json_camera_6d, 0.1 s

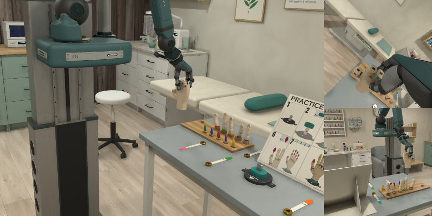R 95 -98 1493, -5 95 31, 83 -14 55, 24, tips 15 27 124, 21 65 125, 4 66 125. Base. Camera 587, 5 -95 -31
{"arm": {"position": [0.095, -0.098, 1.493], "rotation": [-0.560, -0.278, 0.781, 0.827, -0.135, 0.545], "gripper": 0.024, "thumb": [0.015, 0.027, 0.124], "index": [0.021, 0.065, 0.125], "middle": [0.004, 0.066, 0.125]}, "base": [0.000, 0.000, 0.000]}

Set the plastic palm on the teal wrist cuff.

{"arm": {"position": [0.096, -0.098, 1.493], "rotation": [-0.559, -0.279, 0.780, 0.828, -0.135, 0.545], "gripper": 0.009, "thumb": [0.016, 0.039, 0.121], "index": [0.021, 0.058, 0.123], "middle": [0.004, 0.061, 0.123]}, "base": [0.035, 0.000, 0.000]}
